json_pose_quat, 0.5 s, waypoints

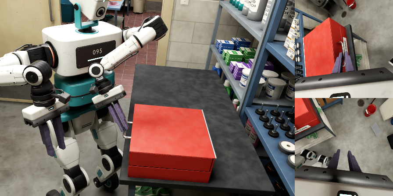R 434 -351 177, 17 3 -98, 21 -98 0, 32. L 408 -45 108, 58 13 -80, -59 -62 -53, 10. Base. Camera 1078 -620 780, -60 62 -51, 68 73 9
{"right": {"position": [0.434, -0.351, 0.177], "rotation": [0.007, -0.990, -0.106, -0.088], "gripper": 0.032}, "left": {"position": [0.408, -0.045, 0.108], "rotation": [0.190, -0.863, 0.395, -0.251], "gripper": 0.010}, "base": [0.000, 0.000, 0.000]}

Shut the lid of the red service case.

{"left": {"position": [0.407, -0.044, 0.106], "rotation": [0.193, -0.864, 0.399, -0.239], "gripper": 0.022}}
